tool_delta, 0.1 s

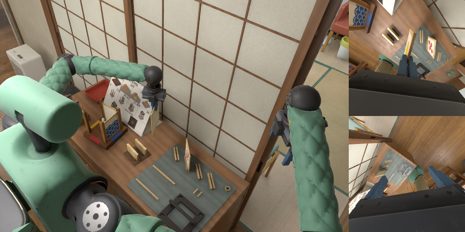R 374 712 569, 0 100 0, 9 0 -100, 110. L -65 988 1028, 2 100 0, 97 -2 -23, 4. Camera 1392, 3 71 70, 100 -4 0

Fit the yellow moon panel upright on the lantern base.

R500500500 L513447502500500505496
